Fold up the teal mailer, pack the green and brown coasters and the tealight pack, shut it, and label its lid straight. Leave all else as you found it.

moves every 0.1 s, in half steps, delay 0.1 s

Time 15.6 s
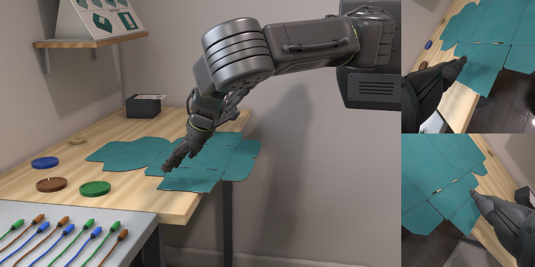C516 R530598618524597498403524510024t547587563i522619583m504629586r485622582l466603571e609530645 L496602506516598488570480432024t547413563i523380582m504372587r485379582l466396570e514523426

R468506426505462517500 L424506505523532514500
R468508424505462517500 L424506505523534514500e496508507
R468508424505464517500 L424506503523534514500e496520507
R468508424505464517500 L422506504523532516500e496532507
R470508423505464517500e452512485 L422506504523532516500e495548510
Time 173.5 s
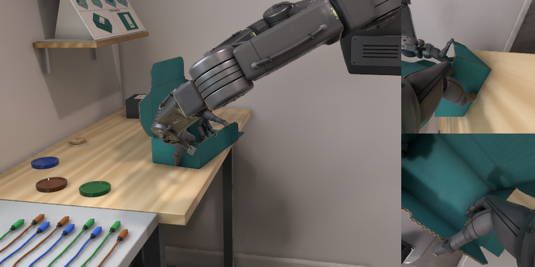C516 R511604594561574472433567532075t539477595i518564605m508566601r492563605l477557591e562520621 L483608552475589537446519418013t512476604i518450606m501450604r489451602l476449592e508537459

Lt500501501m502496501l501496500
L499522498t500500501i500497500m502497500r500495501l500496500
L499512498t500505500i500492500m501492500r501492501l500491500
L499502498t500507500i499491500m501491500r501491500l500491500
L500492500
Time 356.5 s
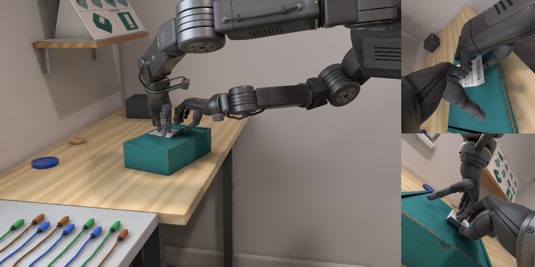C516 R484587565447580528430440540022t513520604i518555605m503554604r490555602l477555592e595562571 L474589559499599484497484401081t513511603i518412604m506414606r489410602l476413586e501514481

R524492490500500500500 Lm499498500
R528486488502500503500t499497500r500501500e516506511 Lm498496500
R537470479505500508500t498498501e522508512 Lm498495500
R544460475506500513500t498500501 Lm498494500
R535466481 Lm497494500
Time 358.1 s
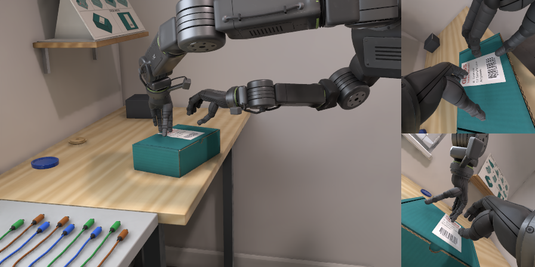C516 R495579562443577530433436538025t513520604i518558605m503558605r490558602l477560591e604566575 L475589558499599484497484401081t513511603i518412604m500408605r489410602l476413586e500513480

R533476541 L536506482m501500501
R533476541 L537506479m503503502
R533478541 L536506478m504506502
R533478541 L534506479m505508502
R531478542 L534506479m505510503e497486492
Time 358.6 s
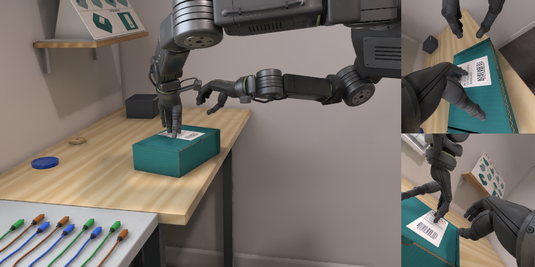C516 R502574572443577530433436538025t513520604i518558605m503558605r490558602l477560591e610565583 L482589555499599484497484401081t513511603i518412604m498402603r489410602l476413586e499511474

R529478539 L532506480m505510502
R521484527 L524504485m505509502
Lm505508502
hold
Lm502505501
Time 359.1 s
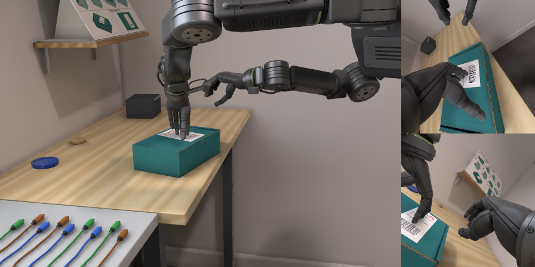C516 R507571579443577530433436538025t513520604i518558605m503558605r490558602l477560591e616564589 L487590552499599484497484401081t513511603i518412604m504410605r489410602l476413586e498508471

hold
R504498502t500497500i500503500m500503500r500503500l500503500 L504498495m501504501
R515492512t500491500i500509500m500509500r500509500l500509500 L502470492m500503501
R526484524t500486500i500514500m500514500r500513500l500514500 L495438484
R536480532t500483500i500517500m500517500r500517500l500515499 L480422468m498498500
R540478534t500482500i500518500m500518500r500518500l500514496 L467430447m498496499
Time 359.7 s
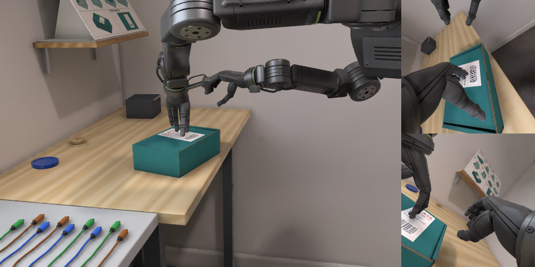C516 R509570581443577530433436538041t513513605i518566605m503566605r490566602l477569592e618563591 L486585551499599483497483401081t513511603i518412604m506415606r489410602l476413586e498506469

R538478535t500482499i500514500m500518500r500517500l500513495 L456442433
R536478534r500510499l500508496 L450448427e503482441
R536478534i500506499r500507499 L450450427
R536480532l499504498 L453452433
R526486524r500502500l500502499 L470466452
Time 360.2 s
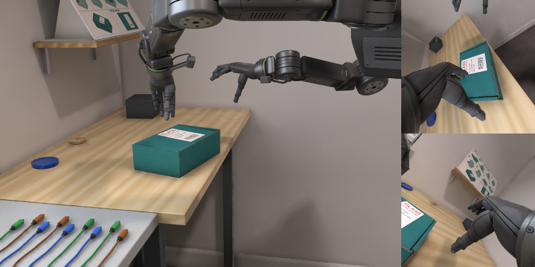C516 R517565588443577530433436538081t513490603i518587605m503589605r490588602l477586587e626560598 L477572537499599483497483402081t513511603i518412604m504411605r489410602l476413586e499500455

R515492512
hold
L500500500
hold
L507502503
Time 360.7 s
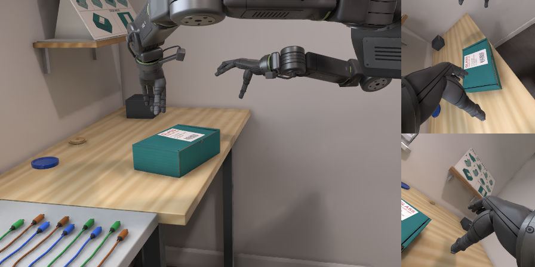C516 R520563592443577530433436538081t513490603i518588605m503590605r490590602l477588586e629559600 L473568531499598483497483402081t513511603i518412604m504411605r489410602l476413586e499500451

L533516522
L561534545500498500500
L580546561e493504549
L584550563e494502555
L574550555
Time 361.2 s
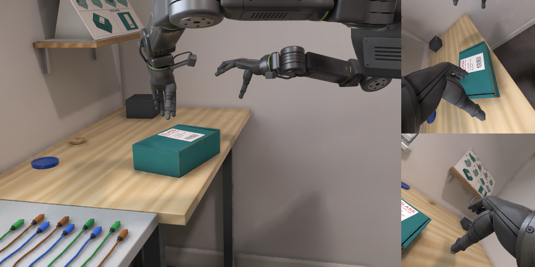C516 R520563591443577530433436538081t513490603i518588605m503590605r490590602l477588586e629558600 L480573537500598482498482402081t513511603i518412604m504411605r489410602l476413586e499501455

L562550544
L546548533
L534546524
L520540513
L510534505
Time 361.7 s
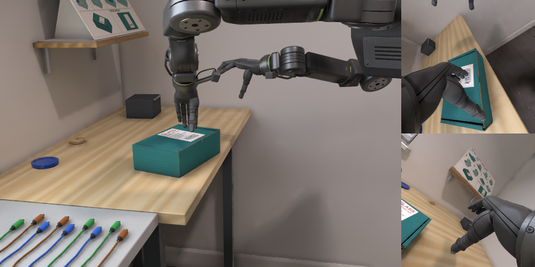C516 R520563591443577530433436538081t513490603i518588605m503590605r490590602l477588586e629559600 L493584547500598482498482402081t513511603i518412604m504411605r489410602l476413586e498503466

L499524503
L493518504
L485508510
L481504512
L477502512m499498500
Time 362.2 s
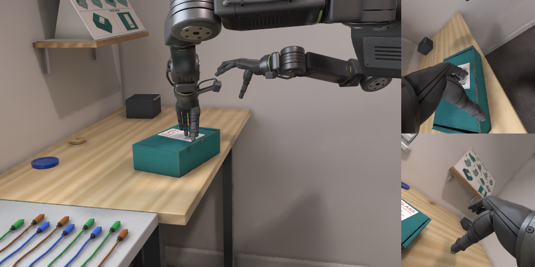C516 R520563591443577530433436538081t513490603i518588605m503590605r490590602l477588586e629559600 L493590548500598483498483402081t513511603i518412604m504412605r489410602l476413586e498507468

L473502514e502504522
L473502514e503504520
L474502511m498497500
L484500508m498497500
hold
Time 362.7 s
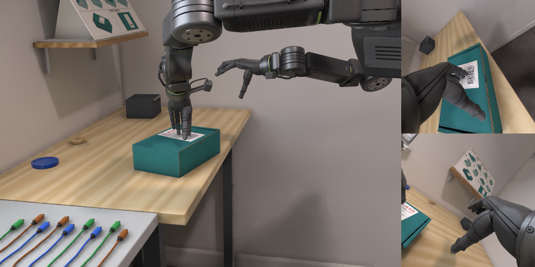C516 R520563591443577530433436538081t513490603i518588605m503590605r490590602l477588586e629559600 L488590552500599483497483401081t513511603i518412604m504412605r489410602l476413586e499508472

hold
hold
L493464485
L484430470
L467418440
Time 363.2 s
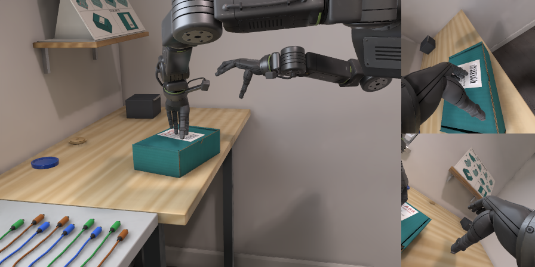C516 R520563592443577530433436538081t513490603i518588605m503590605r490590602l477588586e629559600 L486588552500599483497483402081t513511603i518412604m503409605r489410602l476413586e498508472

Re500500500 L456432414m501501500e500470420
L447448396e504482412
L444454391e511486411
L442456392m500501500e513490419
L442456392m500501500e516492424
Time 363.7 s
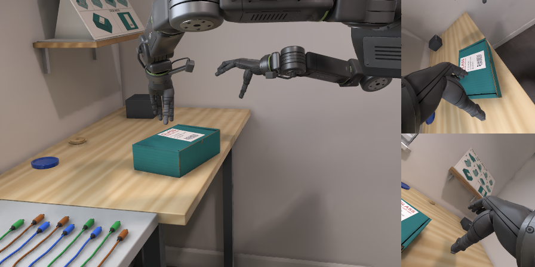C516 R520563591443577530433436538081t513490603i518588605m503590605r490590602l477588586e629559600 L476574534499599483498483401081t513511603i518412604m503410605r489410602l476413586e499502453

L444456391e518496430
L447458396e519496439
L464470428
hold
L496496490
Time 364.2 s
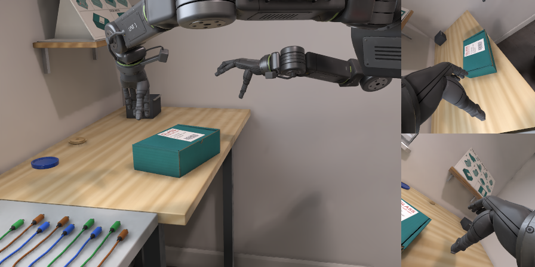C516 R520563591443577530433436538081t513490603i518588605m503590605r490590602l477588586e629558600 L464565512499599483498483401081t513511603i518412604m503410605r489410602l476413586e503501438

hold
hold
hold
hold
hold
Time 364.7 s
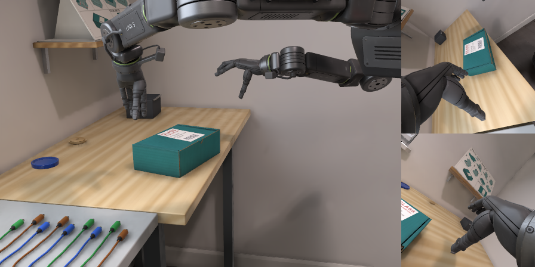C516 R520563591443577530433436538081t513490603i518588605m503590605r490590602l477588586e629559600 L463565511500598483498483402081t513511603i518412604m503410605r489410602l476413586e503501437

hold
hold
hold
hold
hold
